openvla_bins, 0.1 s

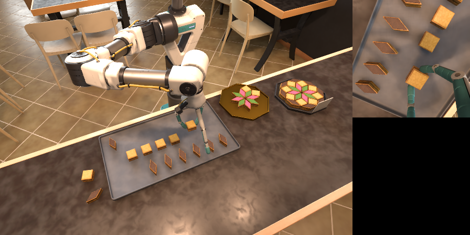R 65 36 825, 4 64 77, -35 -71 61, 114, tips 0 -138 177, 24 13 202, -22 12 202. Base. Camera 721, -4 -64 -77

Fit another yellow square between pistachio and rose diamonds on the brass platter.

141 116 138 128 135 135 160 128 128 128 128 128 128 128 128 128 128 128 128
